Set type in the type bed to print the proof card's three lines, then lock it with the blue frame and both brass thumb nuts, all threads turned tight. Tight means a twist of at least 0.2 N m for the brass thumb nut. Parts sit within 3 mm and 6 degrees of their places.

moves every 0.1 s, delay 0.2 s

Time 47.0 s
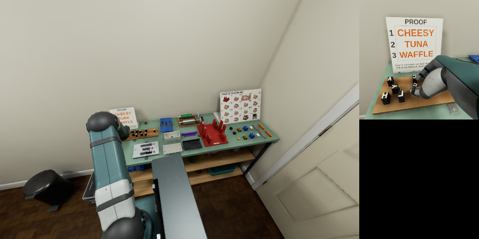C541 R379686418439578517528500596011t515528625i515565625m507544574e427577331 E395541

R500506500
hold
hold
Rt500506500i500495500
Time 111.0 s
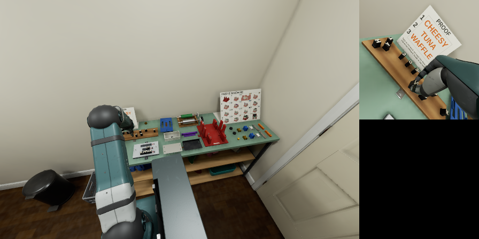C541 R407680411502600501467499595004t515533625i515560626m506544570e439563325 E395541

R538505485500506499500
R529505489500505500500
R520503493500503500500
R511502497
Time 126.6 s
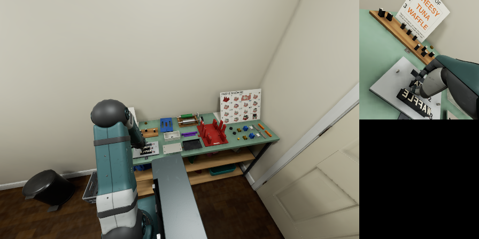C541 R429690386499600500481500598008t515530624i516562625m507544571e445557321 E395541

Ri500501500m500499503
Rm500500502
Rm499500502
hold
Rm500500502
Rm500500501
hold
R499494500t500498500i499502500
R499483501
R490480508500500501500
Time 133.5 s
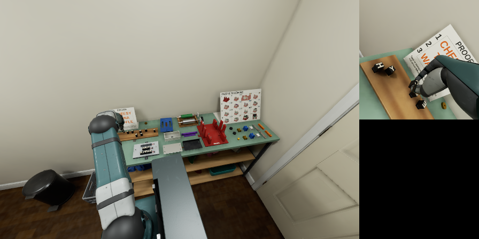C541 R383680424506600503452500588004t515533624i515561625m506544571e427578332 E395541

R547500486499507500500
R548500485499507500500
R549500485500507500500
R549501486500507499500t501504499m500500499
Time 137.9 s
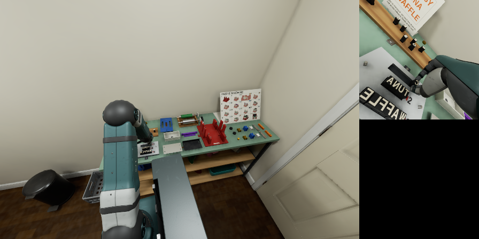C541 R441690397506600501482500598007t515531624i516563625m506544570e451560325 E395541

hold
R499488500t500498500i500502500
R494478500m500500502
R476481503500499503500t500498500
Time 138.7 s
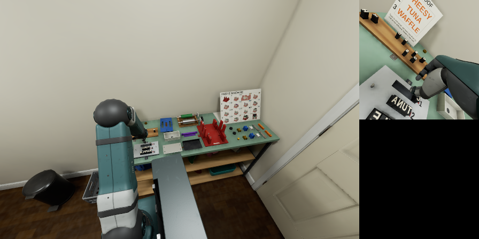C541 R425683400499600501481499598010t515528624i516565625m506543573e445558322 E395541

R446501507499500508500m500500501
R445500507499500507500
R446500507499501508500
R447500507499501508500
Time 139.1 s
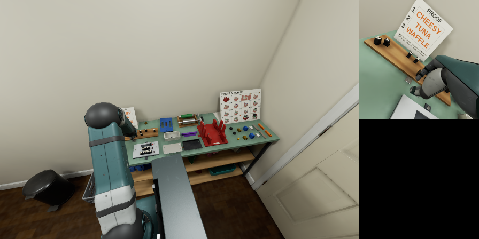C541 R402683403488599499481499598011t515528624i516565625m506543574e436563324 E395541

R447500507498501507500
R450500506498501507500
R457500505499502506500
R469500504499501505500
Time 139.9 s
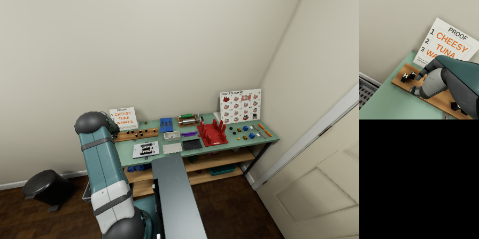C541 R369683408473596495485501599011t515528624i516565625m506543574e422573326 E395541

hold
R493501502500499500500
R486501505500498500500
R482503506500498500500
R482503506501498500500
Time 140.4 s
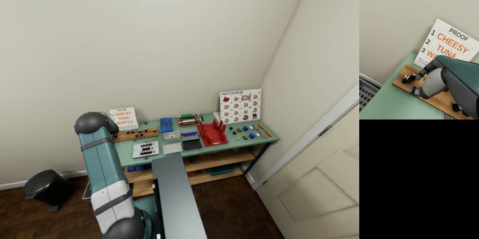C541 R366683408473596495484500599011t515528624i516565625m506543574e421574327 E395541

R488506504
R495509502
R499510500500500500500
R499508500
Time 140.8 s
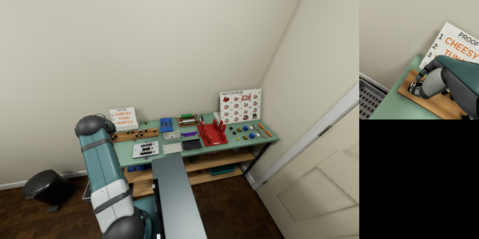C541 R361685411473596495481500598011t515528624i516565625m506543574e418579328 E395541

R500505499
hold
hold
Rt500505500i500495500
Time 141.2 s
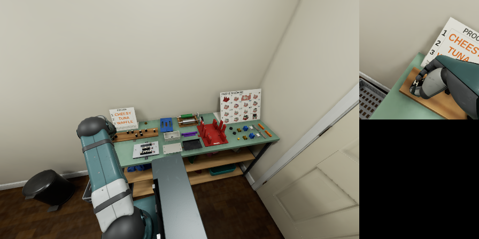C541 R360688410473596495481500598011t515528624i516565625m506543574e418581329 E395541

hold
Rt500505500i500495500
Rt500504500i500495500
Rt500502499i500497499
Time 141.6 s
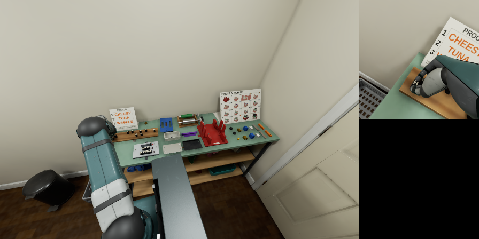C541 R360688410473596495481500598005t515532625i516561626m506543574e418580329 E395541

Rt500502499m500500498
Rm500500497
Rt500503499
Rm500500498
hold
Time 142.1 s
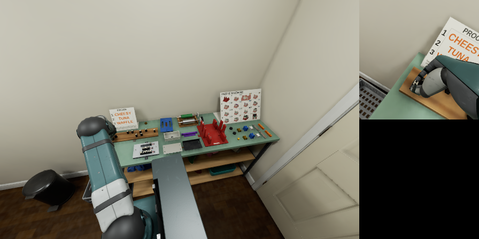C541 R361688410473596495481500598005t515532624i516560625m506544572e418580329 E395541

hold
R500501500
hold
R499501500501497498500
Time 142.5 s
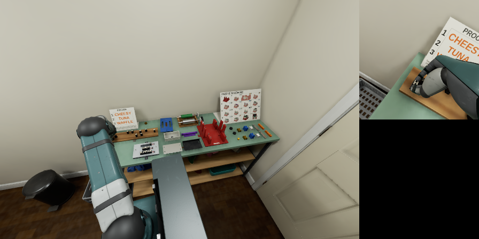C541 R360688411473596495481500598004t515533624i515561625m507544571e418581329 E395541

R499501500501493495500
R498501500501491493500
R498501500502490492500
R498501500503489492500
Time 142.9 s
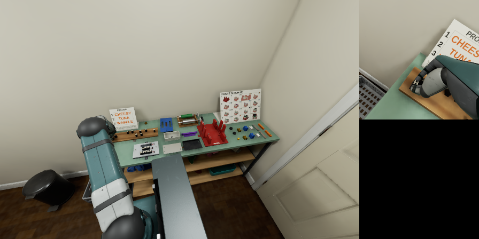C541 R360689411480598494473500596004t515533624i516560625m507544571e417581329 E395541

R499501499503489492500
R499501499503489492500
R498501500503489493500
R498501500504489493500
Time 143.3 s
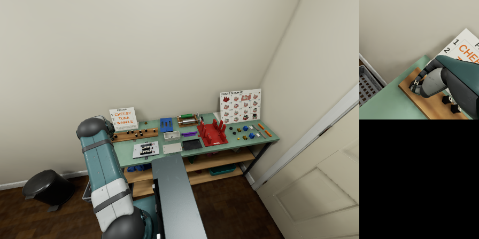C541 R360689411492600496457500590004t515533624i516560625m507544571e416582329 E395541

R499501499504490494500
R499500499503492495500
R499500499502493496500
R499501500
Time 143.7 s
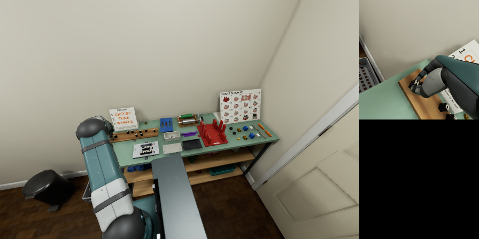C541 R360689411502600501444500583004t515533624i516560625m507544571e416583329 E395541

hold
R500501500500500500500
R500499500
R500490500
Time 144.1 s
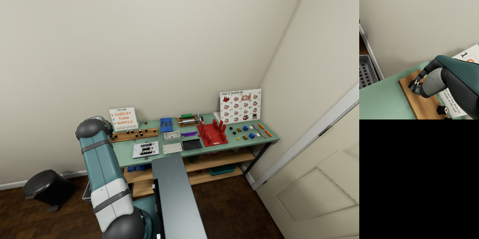C541 R360689411504600502441500581004t515533624i516560625m507544571e416583329 E395541

R503480500
R516478499500502500500
R530481498500504500500
R541489498500506500500
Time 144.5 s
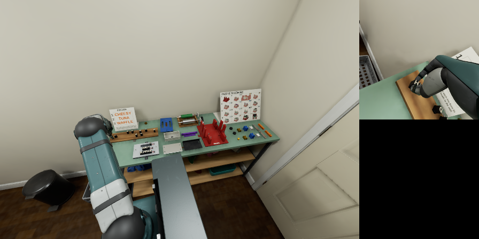C541 R363682410504600502442500582004t515533624i516560625m507544571e418578327 E395541

R547497497500507500500
R549500497500507500500
R550500498500507500500
R551500498500508500500
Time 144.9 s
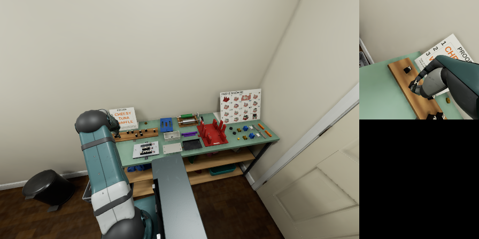C541 R382680409504600503451500587004t515533624i516560625m507544571e427568325 E395541

R551501498499508500500
R551501498499508499500
R551500498500508499500
R551500498500509500500
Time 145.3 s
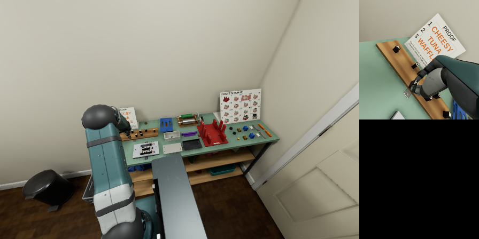C541 R404680408504600502462500592004t515533624i516560625m507544571e436563324 E395541

R550501498500509500500
R547503498500508500500
R542504498499507499500
R532504499499506500500
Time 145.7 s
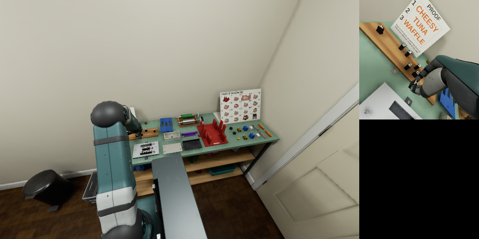C541 R424680406504600502474499597004t515533624i516560625m507544571e445560324 E395541

R521504500500504500500
R511503500
R505501500
hold
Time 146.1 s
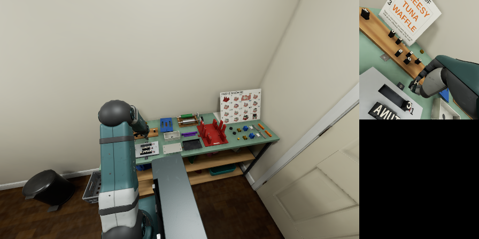C541 R434682406504600501480500598004t515533624i516560625m507544571e449560324 E395541

hold
R501501495497500500500
R502502489494501499500
R503504485492501499500
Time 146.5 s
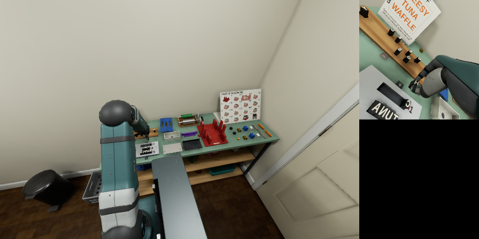C541 R435682405505600499480502598004t515533624i516560625m507544571e449560324 E395541

R503506484490501499500
R502507487491500499500
R501507491494500499500
R501507495
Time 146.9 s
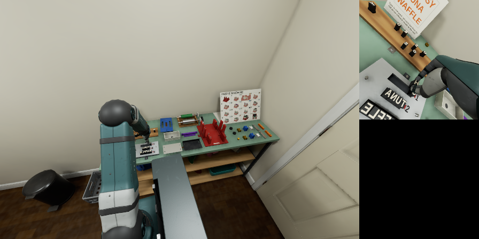C541 R436685398506599486481515597004t515533624i516560625m507544571e449559324 E395541

R500506498499500500500
R500505499
R500504500
hold
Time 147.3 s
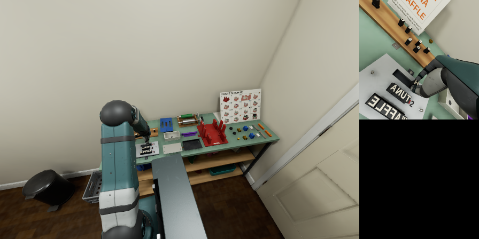C541 R436687397506598483482518597004t515533624i516560625m507544571e449560325 E395541

R500501501
R500500502
R500500502501500500500
R500501500504500501500
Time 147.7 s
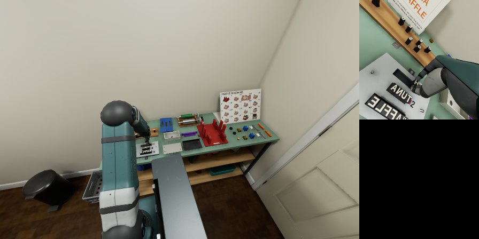C541 R436688397506598483482518597004t515533624i516560625m507544571e449561326 E395541

R500501497507500501500
R500501496509500501500
R501501496509500501500
R502501497507500501500
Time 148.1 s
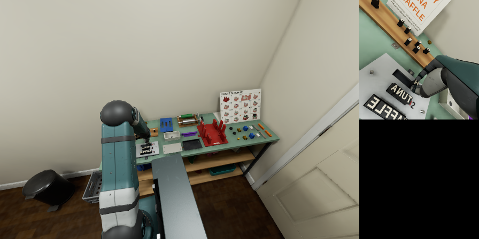C541 R436689397505600493481508598004t515532624i516560625m507544571e449560325 E395541

R503501498505500500500
R503501499503500500500
R503501500
R501502500
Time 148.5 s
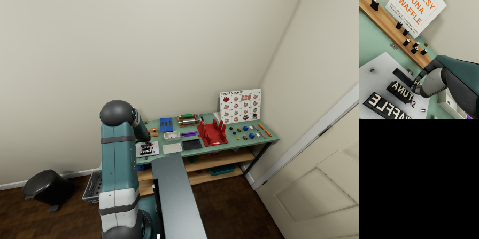C541 R437689396504600501481500598004t515533624i516560625m507544571e449560325 E395541

R500502500t500502500m500500499
Rt500501500i500499500
R500501501t500499500i500501500m500500501
Rt500498500i500502500m500500501
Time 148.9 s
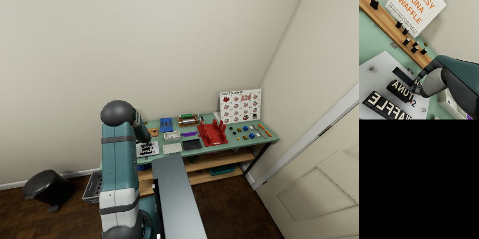C541 R437690396505600501481500598005t515532624i515561625m507544570e449560325 E395541

hold
hold
hold
Rm500500501
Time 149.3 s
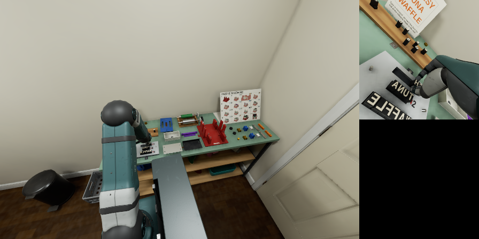C541 R437690397505600501481500598008t515530624i515563625m507544573e449561325 E395541

Ri499501500m500500502
hold
Ri500501500m500500502
R499498500t500498500i500503500
R499488500
R497480503
R485482514500500502500
R471490526500500503500
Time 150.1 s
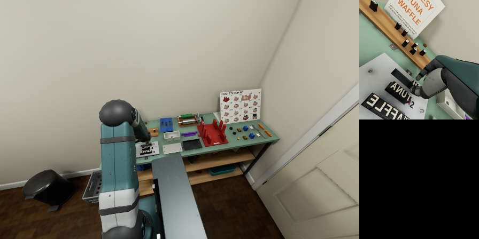C541 R437685397504600501481500598011t515529624i515565625m507544574e449558323 E395541

R463496533499500504500
R462499534499500505500
R462500534500501505500
R462500533500501505500
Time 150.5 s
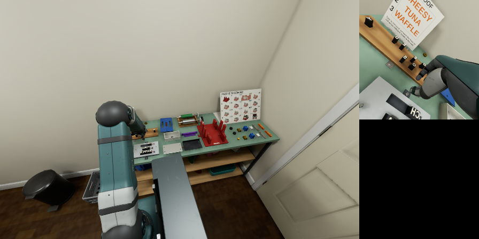C541 R422683410499600499481500598011t515528624i515566625m507544574e444563326 E395541

R464500531499501504500
R469500528499501504500
R476499521500501503500
R484499514501501502500
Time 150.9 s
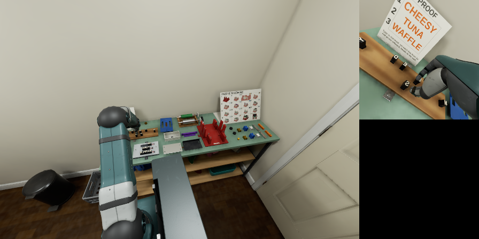C541 R407683424493600498483501599011t515528624i515566625m507544574e438573333 E395541

R492499507
hold
R499500500
hold
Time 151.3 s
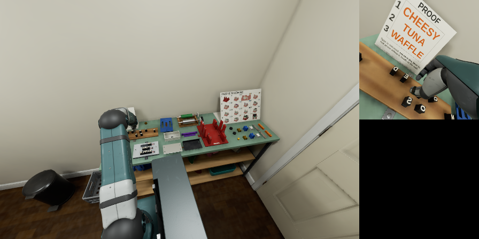C541 R403683428491600498484500599011t515528624i515566625m507544574e436576334 E395541

R500500500500500500500
hold
R496500501i500499500
R489501503500499500500
R485503504500498500500
R484504504500498500500
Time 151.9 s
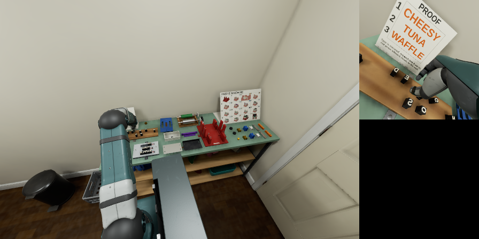C541 R400683429490600498483500599011t515528624i515565625m507544574e435577335 E395541

R487506503500498500500
R493508501
R498510500
R499509500
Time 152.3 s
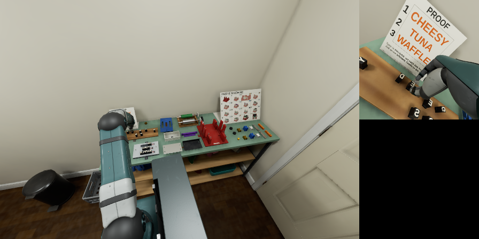C541 R395686430491600498480501598011t515528624i515565625m507544574e433581336 E395541

R500507500
hold
hold
Rt500505500i500495500
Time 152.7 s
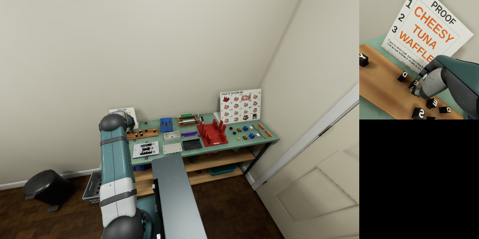C541 R395688430490600498480500598011t515528624i515565625m507544574e432583337 E395541

hold
Ri500495500
Rt500504500i500495500
Rt501503499i501497499
Rm500500498
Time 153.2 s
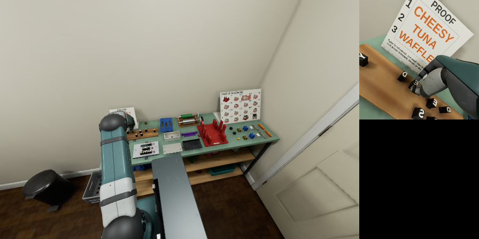C541 R395688430490600498480500598005t515532625i515561626m507544574e432583337 E395541

Rm500500497
hold
Rm500500498
hold
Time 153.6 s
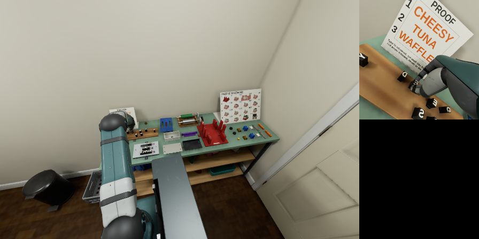C541 R395688430490600498480500598005t515532624i516561625m507544571e432583337 E395541

hold
R500501500
hold
R499501500501497498500
R499501500501493495500
R499501499502491494500
